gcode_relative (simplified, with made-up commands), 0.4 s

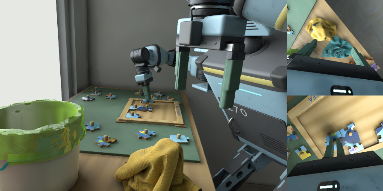R 292 -433 60, -17 17 -97, 72 70 0, 10. L 508 187 261, 0 0 -100, 0 100 0, 110. Base. Camera 757 473 348, -42 -87 -26, -90 43 4

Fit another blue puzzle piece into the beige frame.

T1 G91 G1 X0.7 Y-0.6 Z-6.4 A0.0 B0.0 C-0.5 S0.0
